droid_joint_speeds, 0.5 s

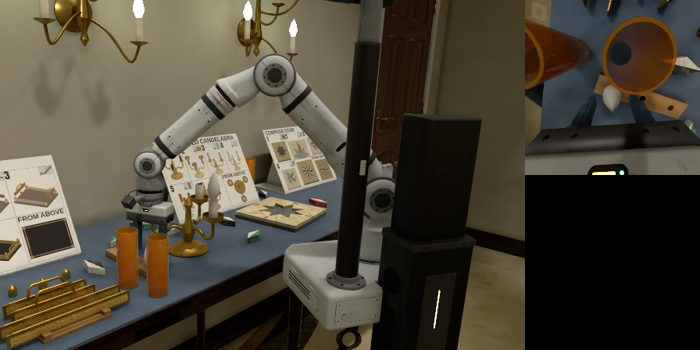R joints -73 39 95 0 46 109, 230 552 859, 1 1 -100, 59 81 1, 56. Torso joints 449. Base. Camera -933 681 1333, 91 -34 -23, -34 -94 4

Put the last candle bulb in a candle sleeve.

[0.00, 0.07, 0.01, 0.00, -0.08, 0.00, 0.57, 0.000, 0.000, 0.000, 0.000]
